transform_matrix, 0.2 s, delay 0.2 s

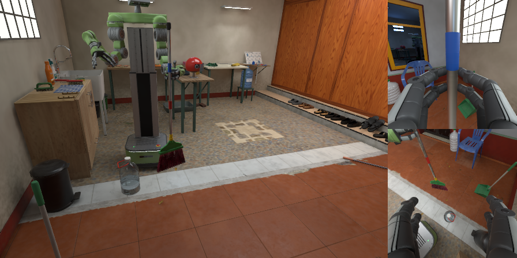R 547 -222 1146, 49 45 -74, 67 -74 0, 126, tips 18 -74 147, 18 74 147, -18 74 147, -18 -74 147. L 751 249 1100, 94 -34 0, -34 -94 -2, 14, tips 19 15 146, 18 -16 146, -18 -15 146, -18 16 146. Base. Camera 2284 194 1347, -91 14 -39, 14 99 2
right matrix: 0.552 0.674 0.491 0.547 0.500 -0.739 0.452 -0.222 0.668 -0.004 -0.745 1.146; gripper: 0.126; thumb: 0.018 -0.074 0.147; index: 0.018 0.074 0.147; middle: -0.018 0.074 0.147; ring: -0.018 -0.074 0.147
left matrix: -0.009 -0.335 0.942 0.751 -0.017 -0.942 -0.335 0.249 1.000 -0.019 0.003 1.100; gripper: 0.014; thumb: 0.019 0.015 0.146; index: 0.018 -0.016 0.146; middle: -0.018 -0.015 0.146; ring: -0.018 0.016 0.146
base: 0.000 0.000 0.000

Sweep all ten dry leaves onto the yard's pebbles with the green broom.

right matrix: 0.552 0.674 0.491 0.547 0.499 -0.739 0.453 -0.223 0.668 -0.005 -0.744 1.146; thumb: 0.019 -0.074 0.147; middle: -0.018 0.075 0.147
left matrix: -0.018 -0.031 0.999 0.784 -0.049 -0.998 -0.032 0.245 0.999 -0.049 0.017 1.114; gripper: 0.000; thumb: 0.019 -0.012 0.131; index: 0.017 0.022 0.124; middle: -0.019 0.022 0.123; ring: -0.018 -0.018 0.126
